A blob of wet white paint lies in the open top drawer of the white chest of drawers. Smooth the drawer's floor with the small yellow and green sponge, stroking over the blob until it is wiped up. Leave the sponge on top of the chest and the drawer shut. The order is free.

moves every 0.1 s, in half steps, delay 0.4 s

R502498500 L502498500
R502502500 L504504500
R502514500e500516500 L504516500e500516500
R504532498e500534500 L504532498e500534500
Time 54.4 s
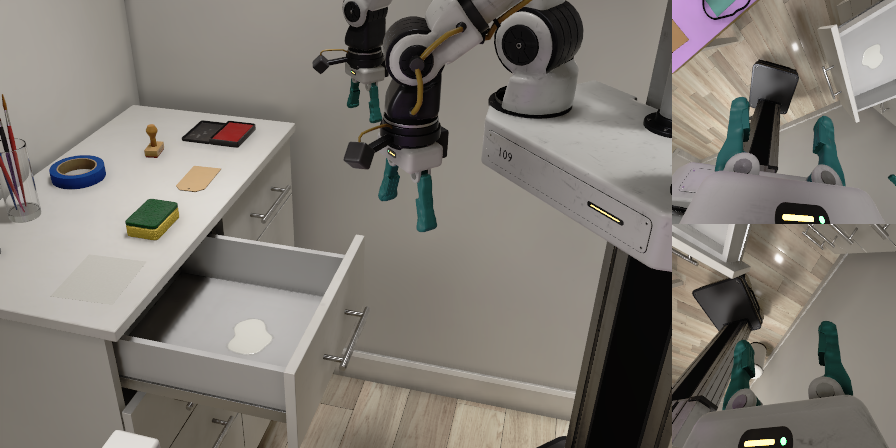C531 R511641589500600500452500588072e548528554 L520617451500600500452500588072e588524451

R504546498e500548500 L502546498e500548500
R502554498e494552505 L502554498e496550500
R502554500e494552505 L502554500e496548500
R502546500e498546502 L502546500e498546500
R502540500e502544500 L502542500e500544500
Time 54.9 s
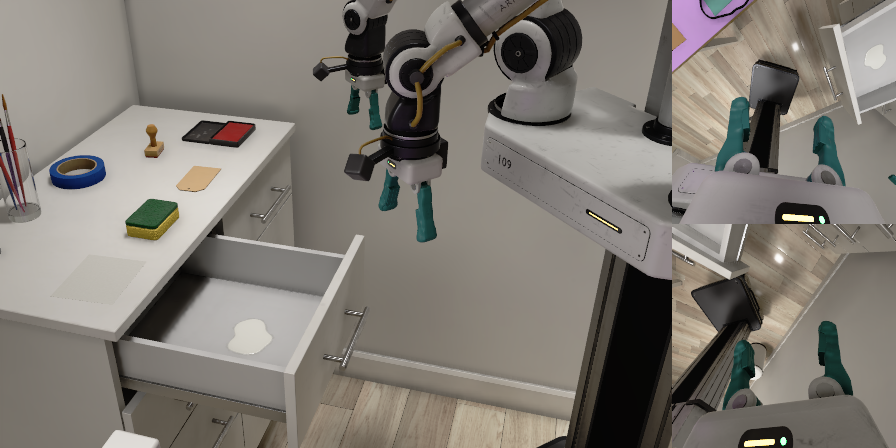C531 R512646589500600500452500588072e548531554 L521621451500600500452500588072e588527451

R504540498e502544500 L504540498e502544500
R504542500e500544500 L504542500e502544500
R502540500e502544498 L502540500e502544500
R502530500e505540493 L502530500e506542501
Re506522495 L502514500
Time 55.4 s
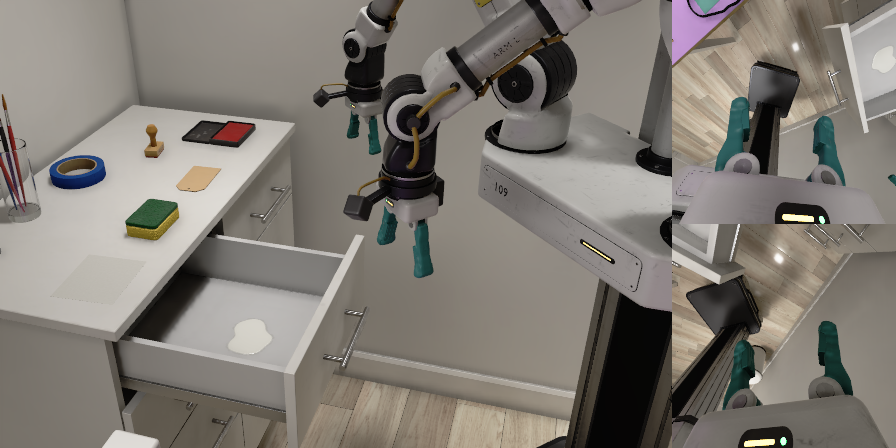C531 R511658589500600500452500588072e547544555 L520634451500600500452500588072e587539451

hold
hold
hold
hold
hold
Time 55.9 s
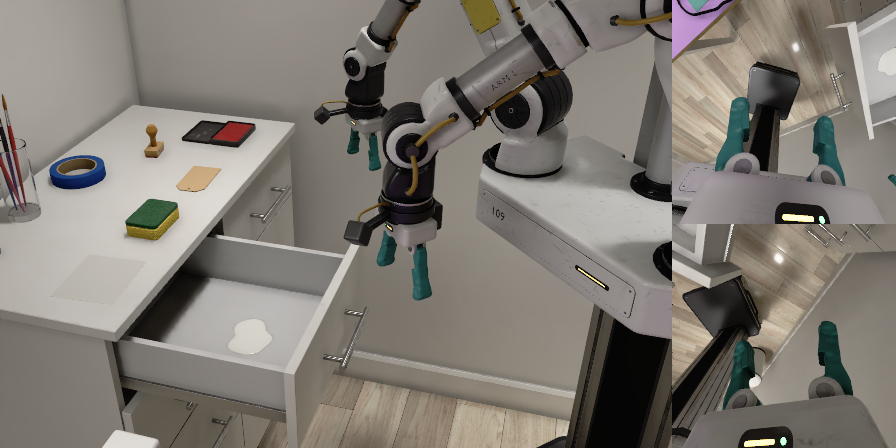C531 R512666589500600500452500588072e548553554 L520641451500600500452500588072e588549451

R487498493500504502495
R470498485500508504490
R441498474499514506500
R420498466499520508485
R403496460499524510500
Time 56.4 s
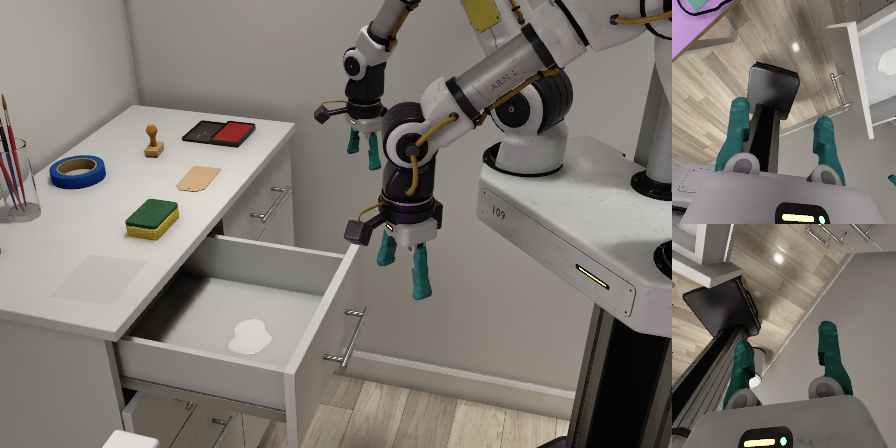C531 R511666589500600500452500588072e548553554 L520641451500600500452500588072e588549451

R397496458499526510494
R397496456499526512500
R395496457499526512495
R397496456499526512500
R397496456499526512495
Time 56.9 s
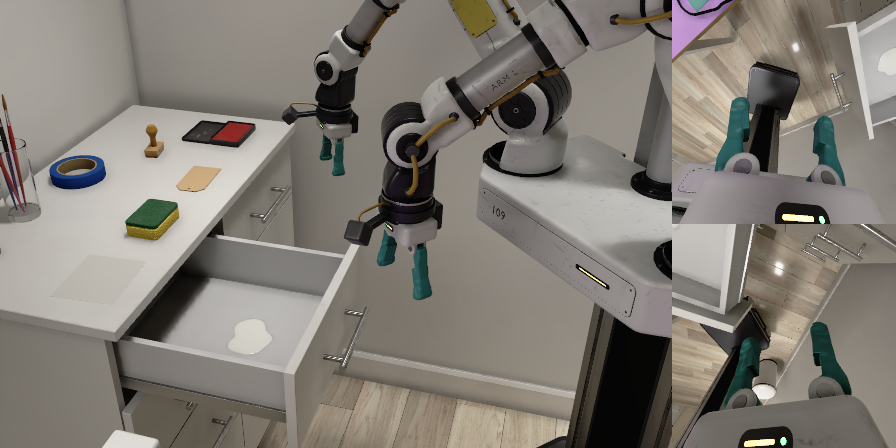C531 R493666581494600500466498594053e542555552 L520642451500600500452500588072e588549451

R395496457499526512500
R395494457499526512496
R395494457499528512500
R395494459499528512495
R395496459499526512500
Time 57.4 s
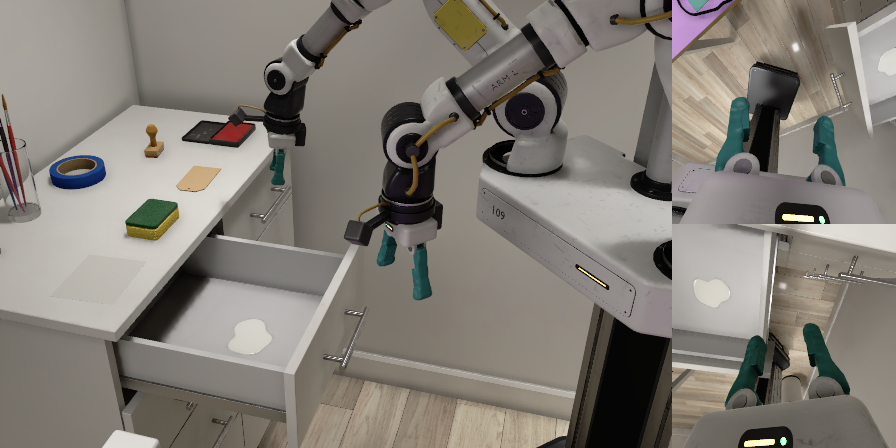C531 R467665571486599501489497599042e530562547 L520642451500600500452500588072e588549451

R395494459499526512497
R399494458499526512500
R406494461499524512500
R429496471499518510500
R454496481501512508500
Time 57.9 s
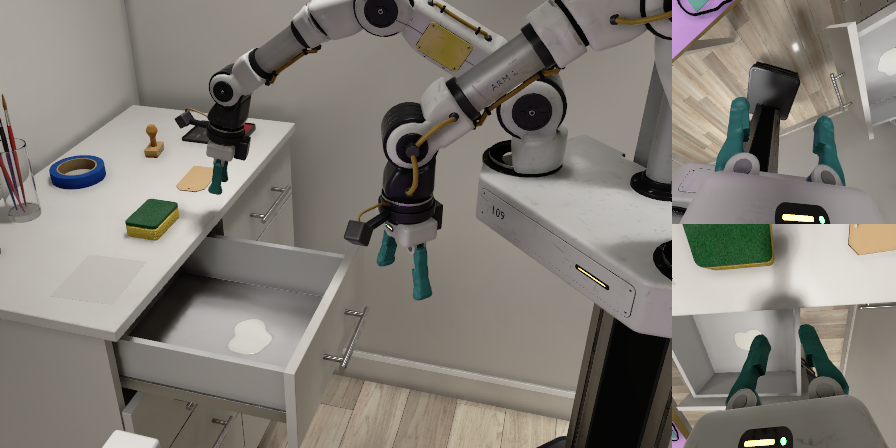C531 R440665560478597505512498599030e519574539 L520642451500600500452500588072e588549451

R479496492
hold
hold
hold
R502498500
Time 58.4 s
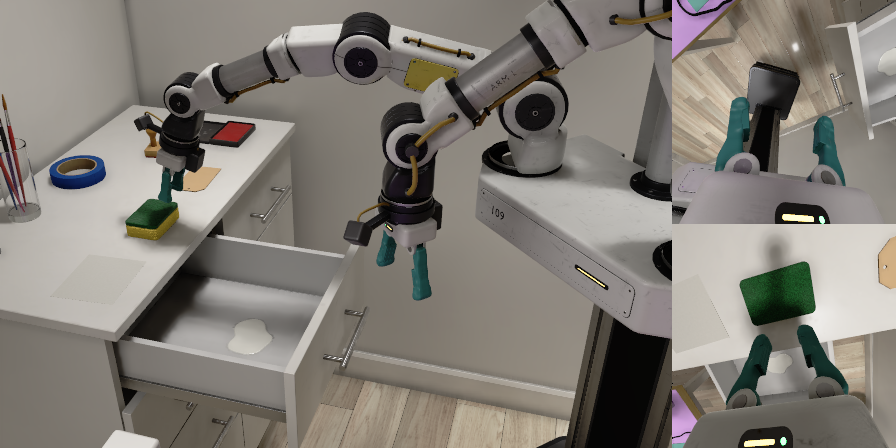C531 R421664553472596508528500596030e510591534 L520642451500600500452500588072e588549451

hold
hold
R490506503501500508500
R477516508504500516500
R461530512506500523500
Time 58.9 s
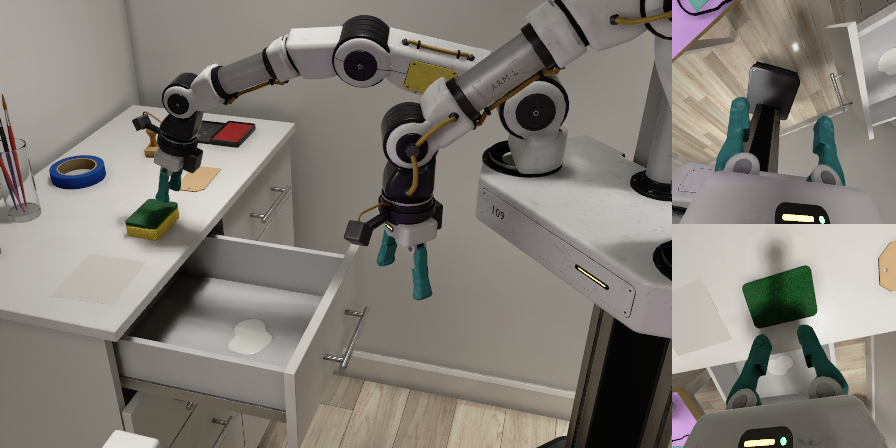C531 R421664553472596508528500596030e510592534 L520642451500600500452500588072e588549451

R455536515509502527500
R463538512506502521500
R479532506
R500522500500500498500
R520512496497500488500
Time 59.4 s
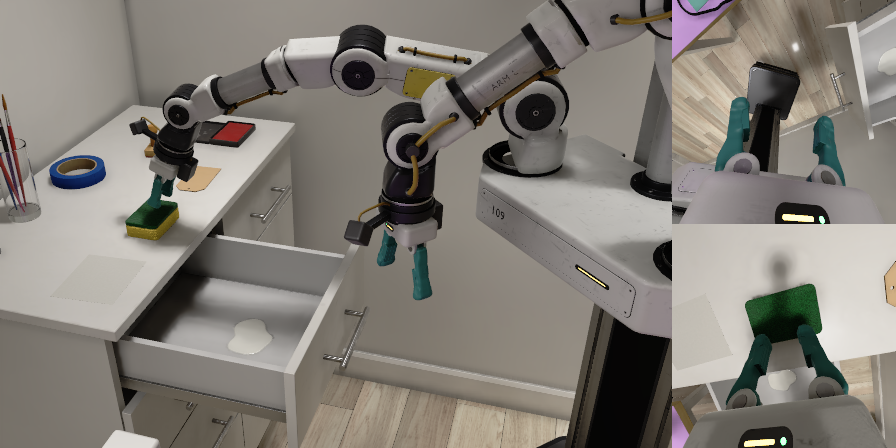C531 R415669554461592511528500596030e509596535 L521642451500600500452500588072e588549451

R541504488494500479500
R557502484491500473500
R564502479491498471500
R566500481491498473500
R556496482494500479500
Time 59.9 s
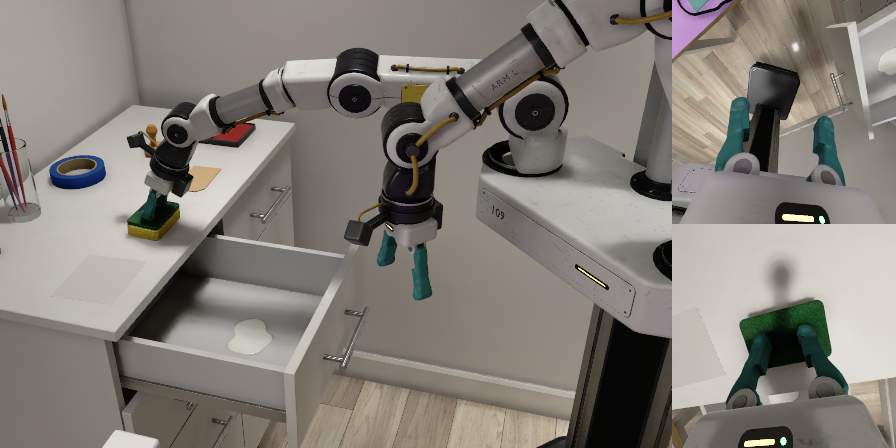C531 R413675555460591512529500596030e508605536 L521642451500600500452500588072e588549451

R545492487496500484500
R531486491497500490500
R521480494499494494540
R514484497505458493540
R508490497514418495540
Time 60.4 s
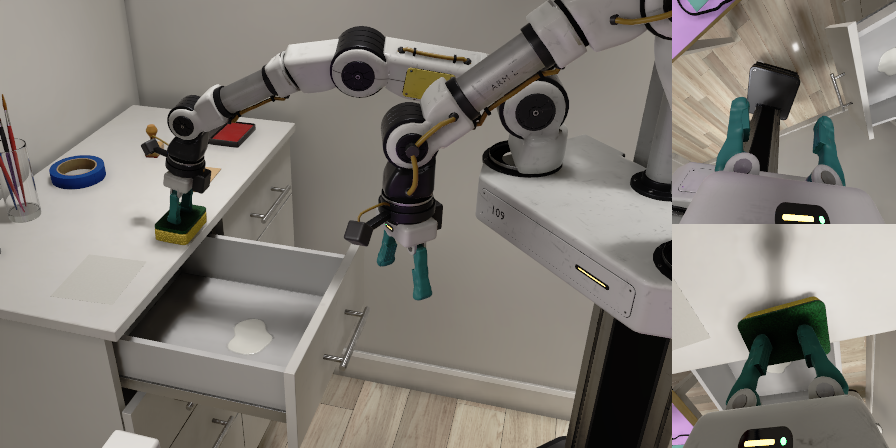C531 R426675551479598506528500596030e509596535 L521642451500600500452500588072e588549451

R504496500517394494540
R502496500520388496540
R502498500519386494530
R502496498519388494500
R504498500519390494500
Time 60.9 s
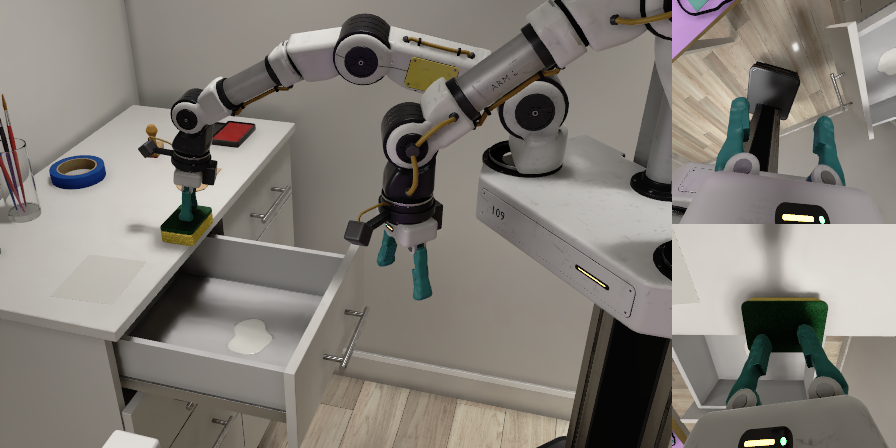C531 R430672550483598504493494600033e510591535 L521642451500600500452500588072e588549451

R504496500518396496500
R504498500510430497500
R502496500504472500500
hold
hold
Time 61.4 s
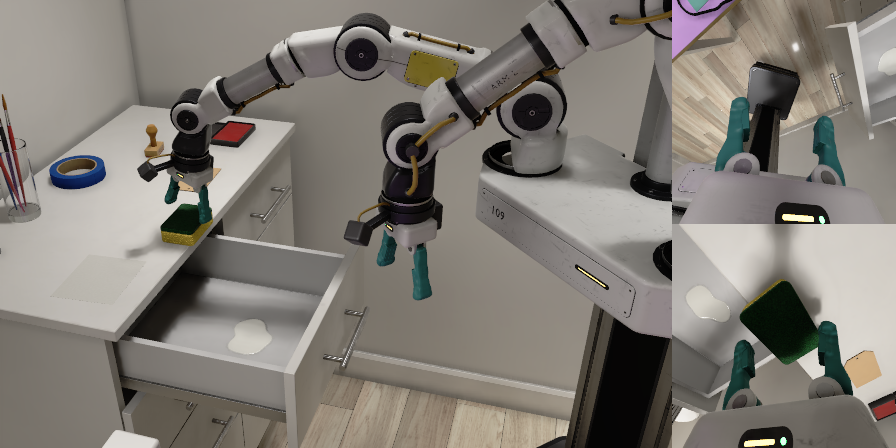C531 R430673550484599505414483548072e511591539 L520642451500600500452500588072e588549451

R504498498500500500500
hold
hold
hold
hold
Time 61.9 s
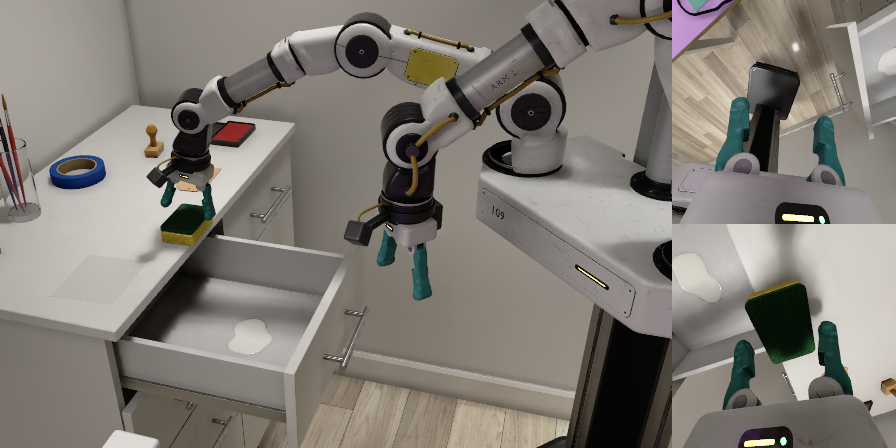C531 R429672550483598505406483528072e511591540 L520642451500600500452500588072e588549451

R506494499
hold
hold
hold
R502504500
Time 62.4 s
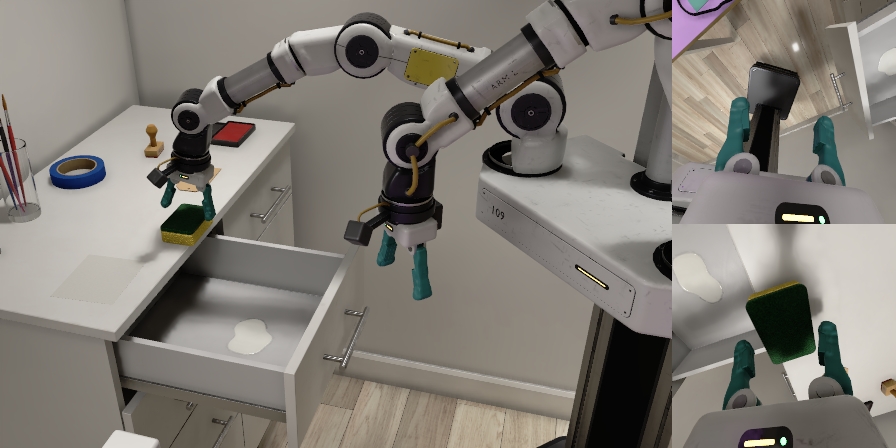C531 R430672550484599505405483528072e511591540 L520642451500600500452500588072e588549451

R500512500
R498522500500500498500
R496526502
R498524502500498498500
R500518500
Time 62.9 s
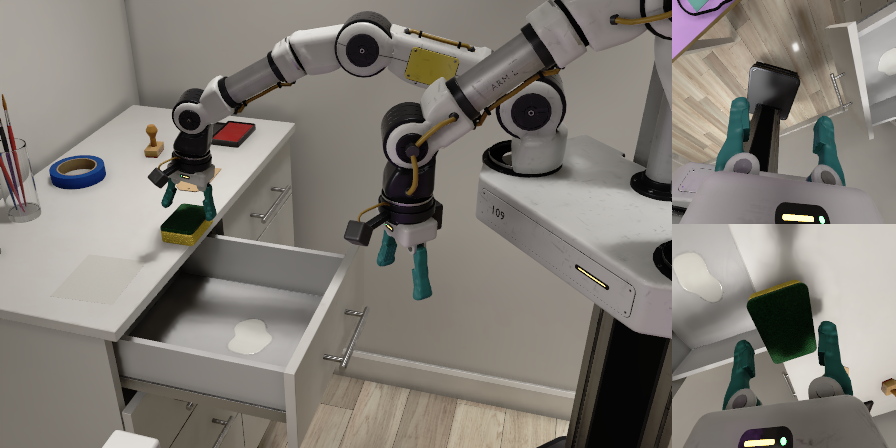C531 R430673550484599505405483528072e511591540 L521642451500600500452500588072e588549451

R502508500
hold
R502498500
R502498500500500500464
hold
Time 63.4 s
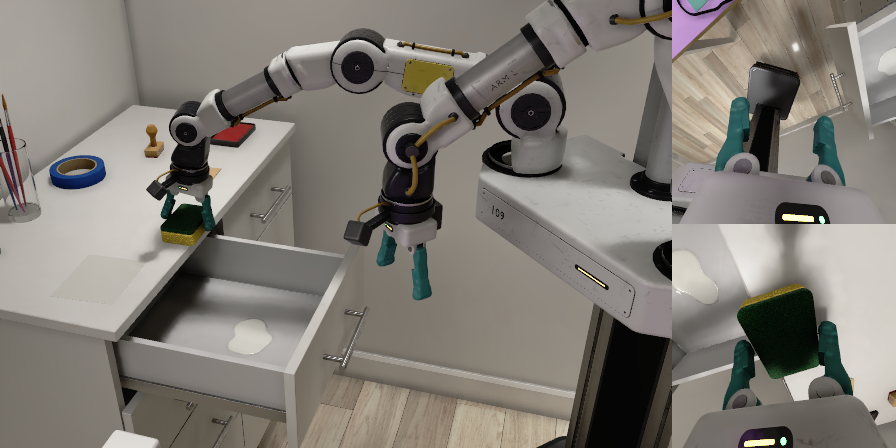C531 R429679551485599504405485527072e509597540 L520642451500600500452500588072e588549451

hold
hold
hold
hold
hold
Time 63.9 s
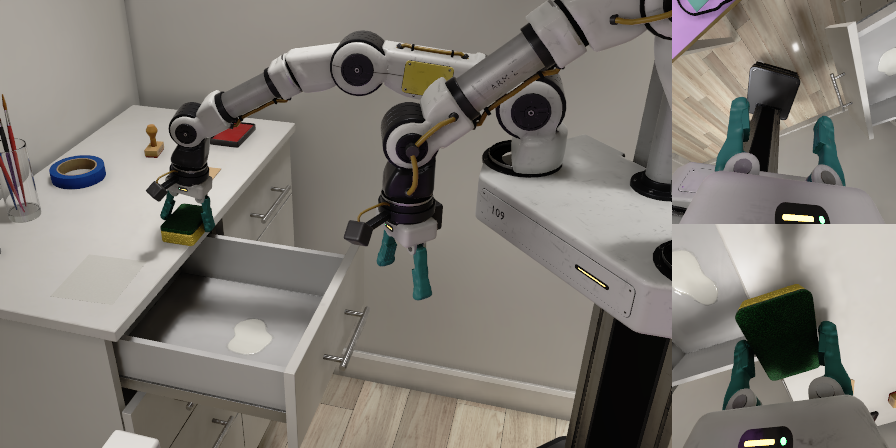C531 R428679551485599504405485527072e509598540 L520642451500600500452500588072e588549451

hold
R504498498
R508490497
R512480495
R523466486
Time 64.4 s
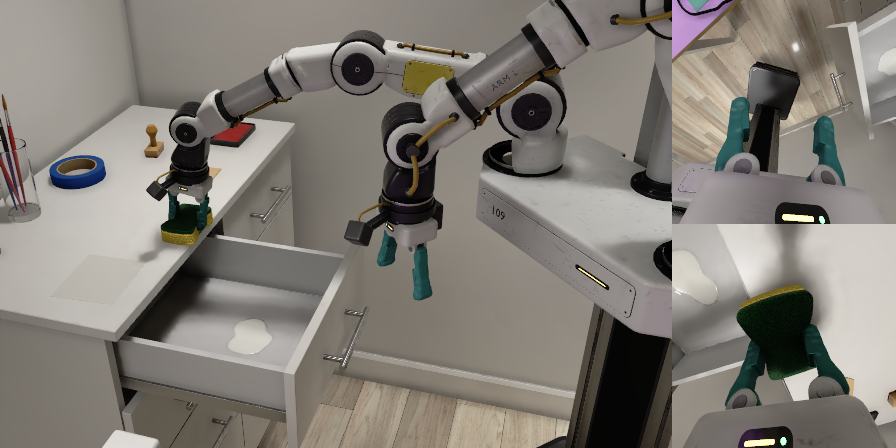C531 R429679551485599504405485527038e509598540 L521642451500600500452500588072e588549451

R535460472 L504498498
R547468449
R555484430
R561496413
R563502409
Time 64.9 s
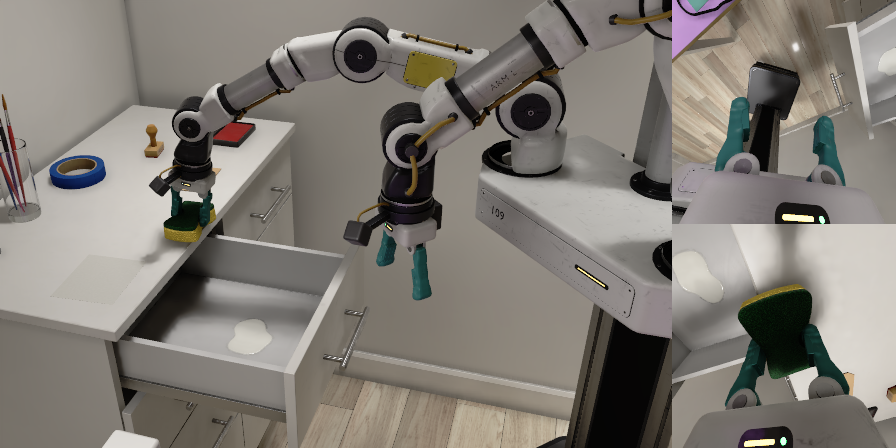C531 R431675549485599504405484527038e510593540 L520642451500600500452500588072e588549451

R559514406
R549526407
R537540408500500498500
R529552409500502496500
R525558409
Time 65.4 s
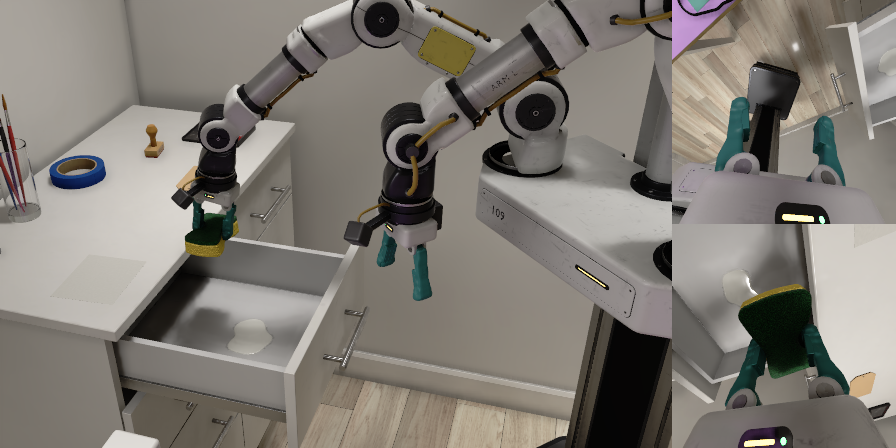C531 R445673530485599504405484527038e516576532 L520642451500600500452500588072e588549451

R525560409498500496500
R522562417498500498500
R517568432
R513580450
R507586471500500500500
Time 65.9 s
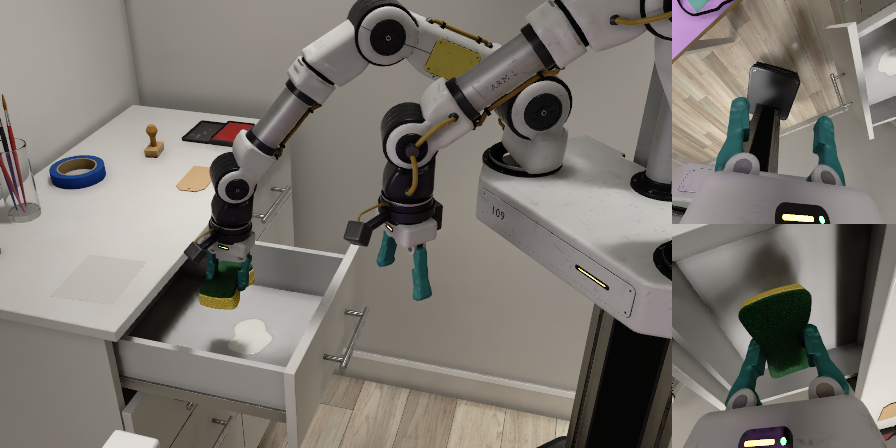C531 R453685507487599504405486528038e516579519 L520642451500600500452500588072e588549451

R503584488
R502578496
R502562500
R502546500
R502530500
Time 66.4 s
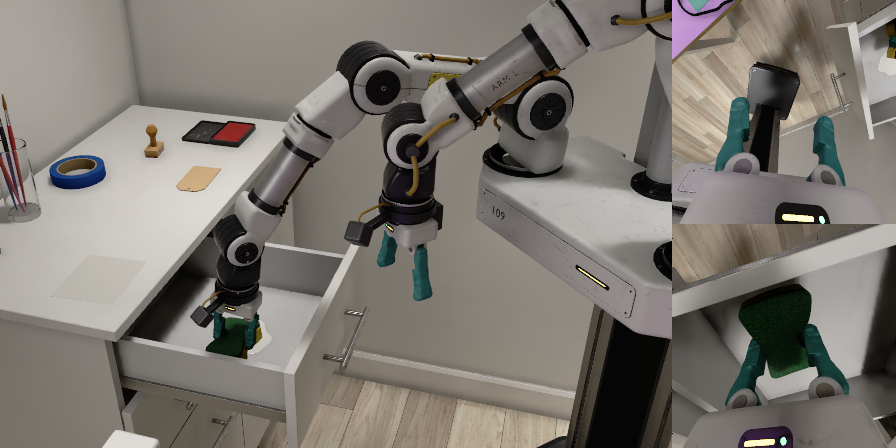C531 R455705494488599504405488528038e512593509 L521642450500600500452500588072e588549451

R502518500
hold
hold
hold
R503502510
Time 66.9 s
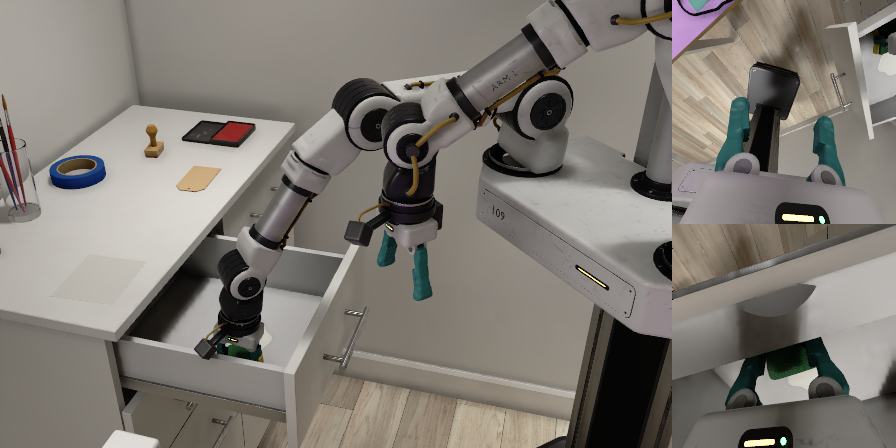C531 R455718494488599504405487528038e511607508 L521642451500600500452500588072e588549451

R506502519498500498500
R511502533
R516502543
R517500549
R517500550
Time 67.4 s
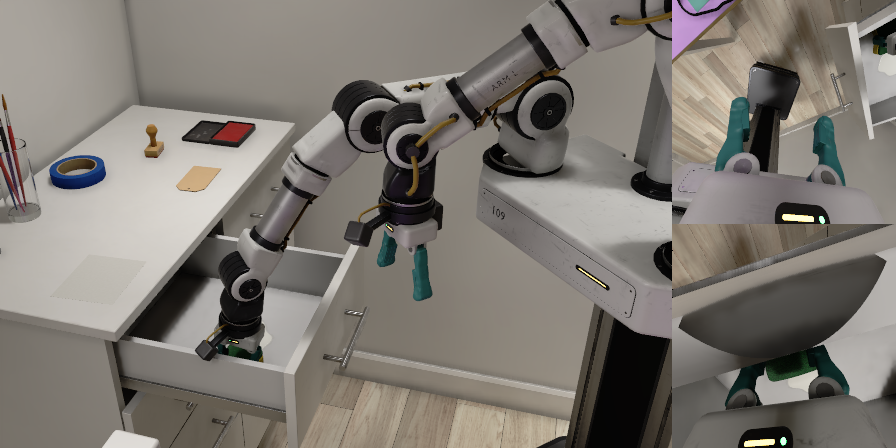C531 R455719494488599504405487528038e511608508 L521642450500600500452500588072e588549451

R517500552
R517500552
R517500550
R517500550
R517500550
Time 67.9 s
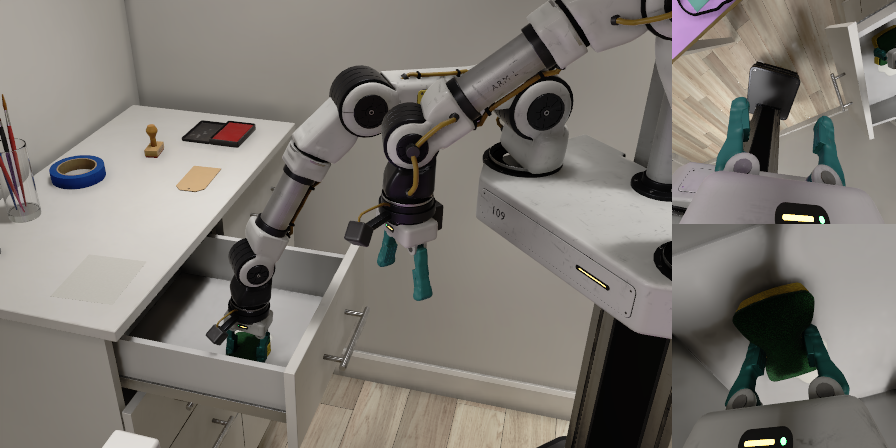C531 R459719504488599503405488528038e509604514 L521642451500600500452500588072e588549451

R517500550
R517500547
R514500543
R512500535
R509500531
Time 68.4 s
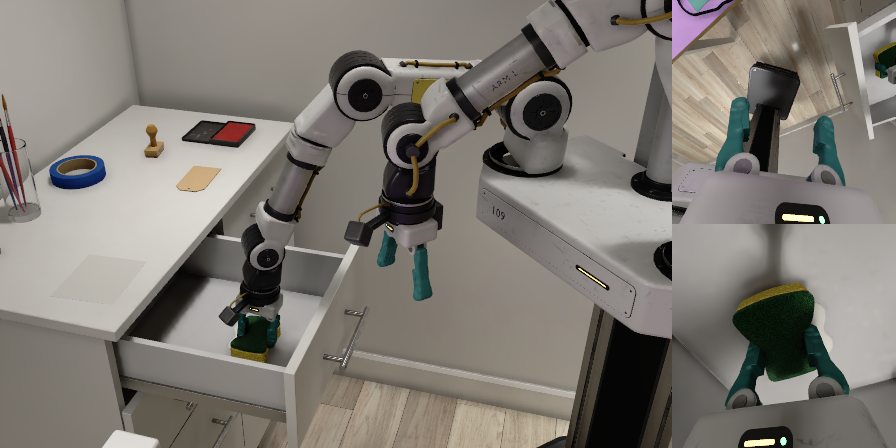C531 R462719516488599503405488528038e508601521 L521642451500600500452500588072e588549451

R503500526
R494500523
R480500518
R467498515
R463498512
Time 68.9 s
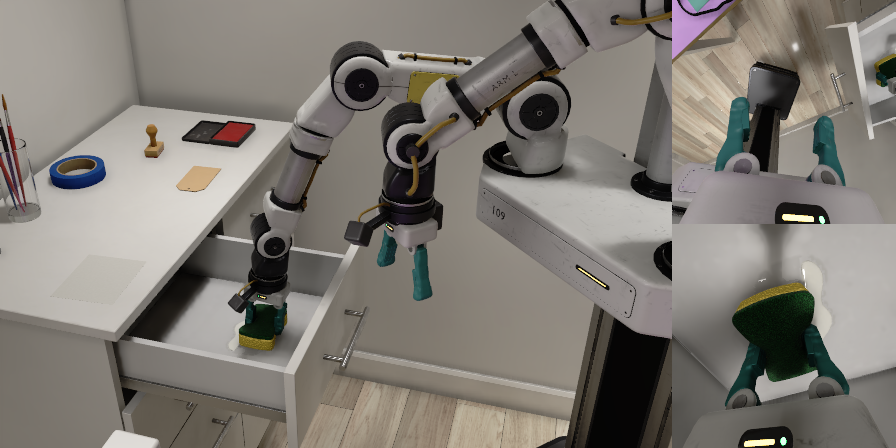C531 R464719525488599503405488528038e508599527 L521642451500600500452500588072e588549451

R464500504
R472500487
R479500470
R484498457
R487498451
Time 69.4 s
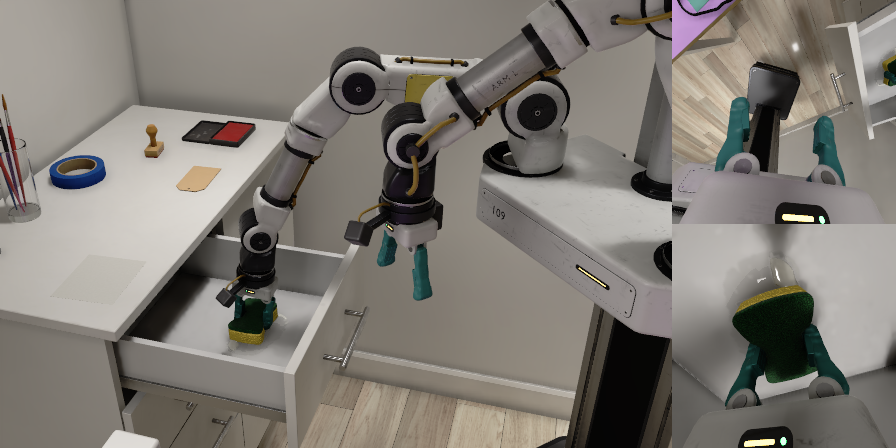C531 R458719528489599503405489528038e508602530 L521642451500600500452500588072e588549451

R489498451
R487498451
R489500451
R489500451
R489500451
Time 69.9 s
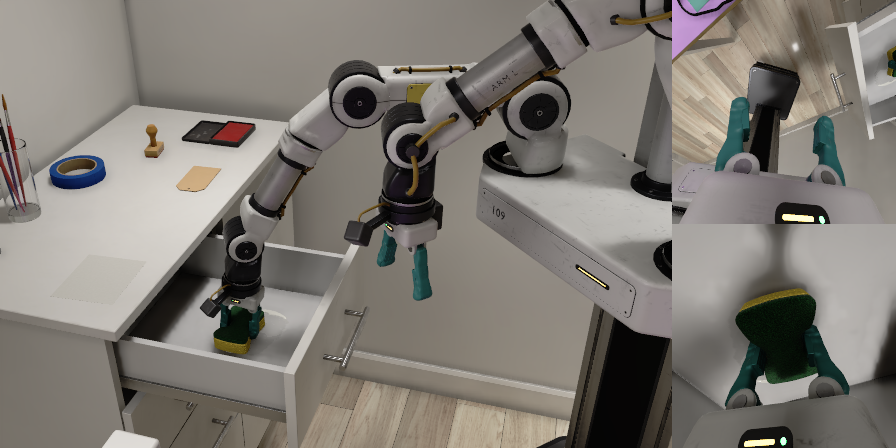C531 R453719520489599503405488529038e507606526 L521642451500600500452500588072e588549451

R489500453
R490498457
R492500461
R493500469
R495500472
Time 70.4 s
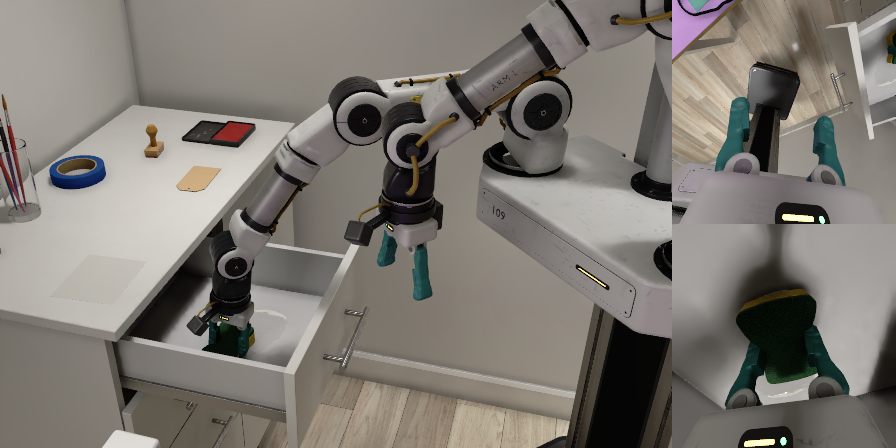C531 R449719508489599503405488528038e508610519 L521642451500600500452500588072e588549451

R496498478
R498498484
hold
R502500496
hold
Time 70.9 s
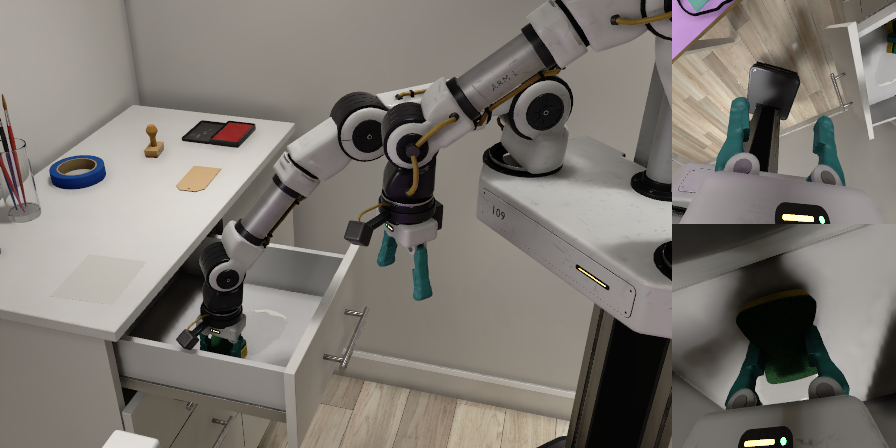C531 R447719500489599503405488529038e509615515 L521642451500600500452500588072e588549451

hold
hold
hold
hold
R492500501
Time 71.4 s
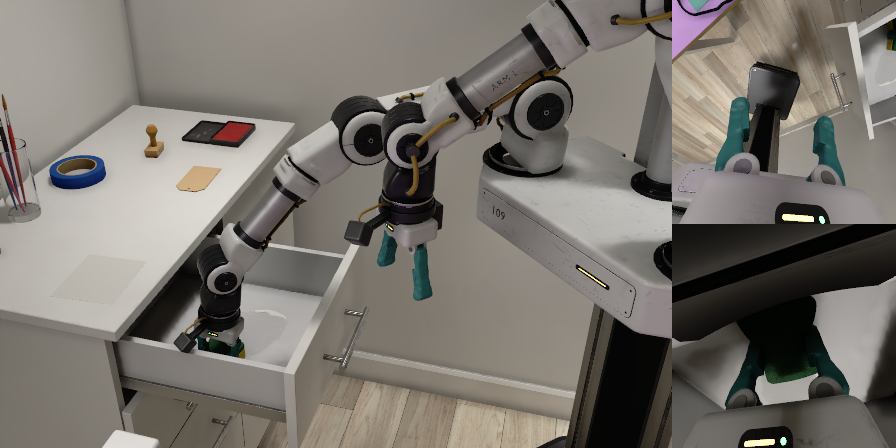C531 R446719499489599503405488529038e509616514 L521642451500600500452500588072e588549451

R484498504
R481498514
R485498526502498500500
R496498543
R510498557
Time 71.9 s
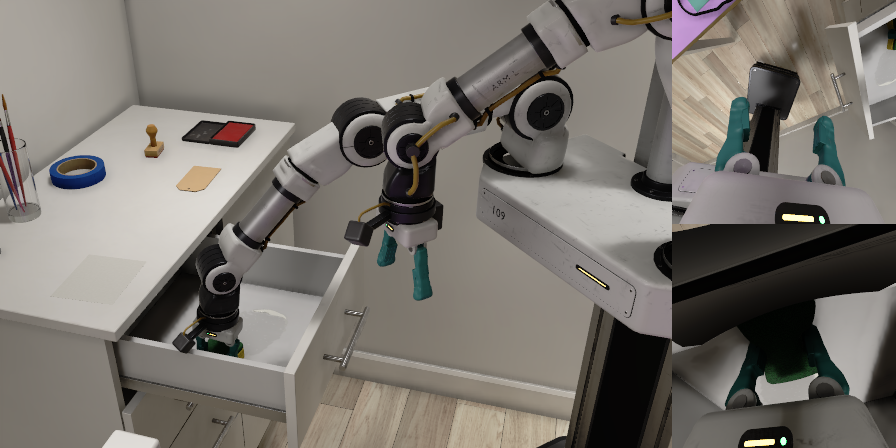C531 R445719499489599503405488529038e509617514 L521642451500600500452500588072e588549451

R519498564
R521498566
R523498564
R521498564500500500500
R521500566
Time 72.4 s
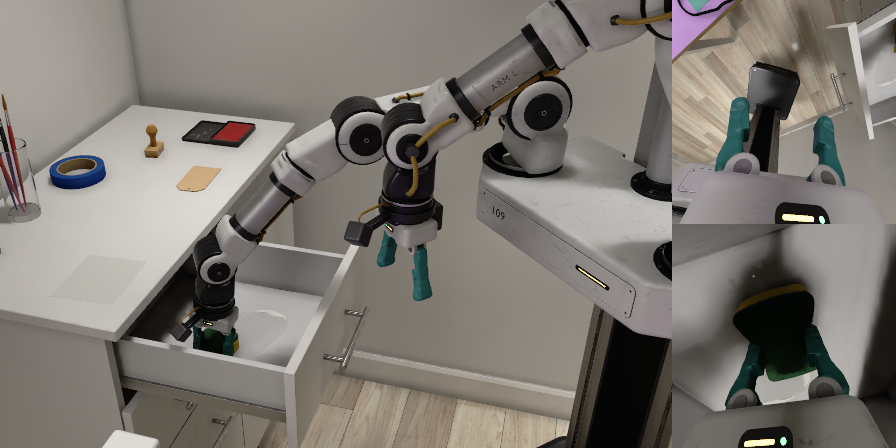C531 R444719507489599504405488528038e509617518 L521642450500600500452500588072e588549451

R521500564
R520498562
R520498556
R517500547
R514500535
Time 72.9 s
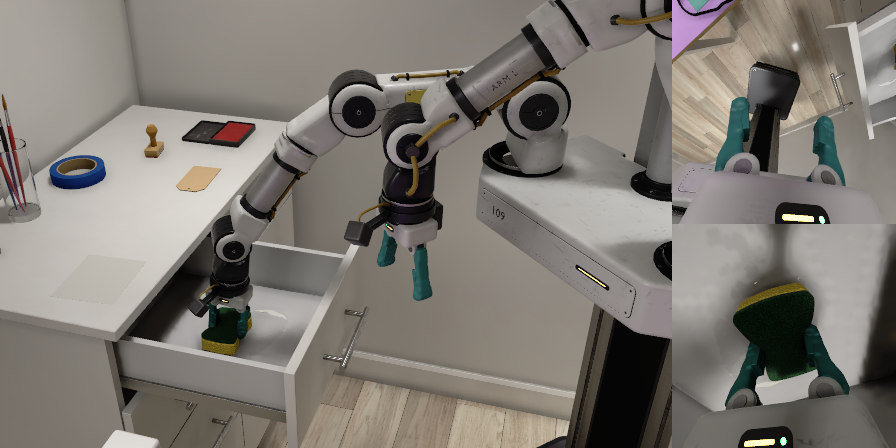C531 R448719523488599503405488528038e507610526 L521642451500600500452500588072e588549451

R515500527
R520498520
R533498509
R548498497
R557500488
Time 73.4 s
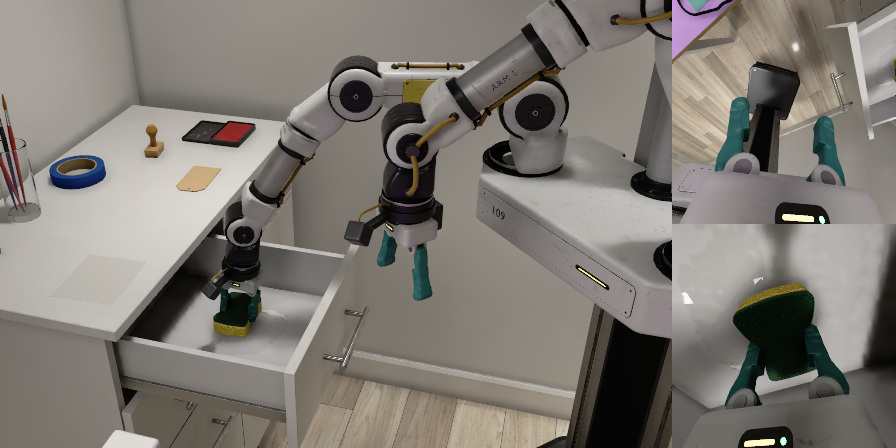C531 R452719534488599503405488528038e507607534 L521642451500600500452500588072e588549451

R561500486
R561498484
R561498484
R557500484
R551500487
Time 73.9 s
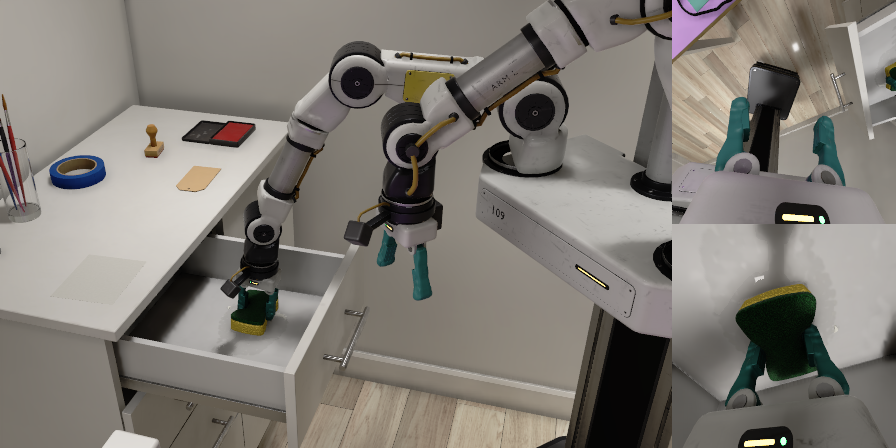C531 R461719534488599504405487528038e508601534 L521642451500600500452500588072e588549451

R541500490
R533500493
R527500493
R519494494
R501472494
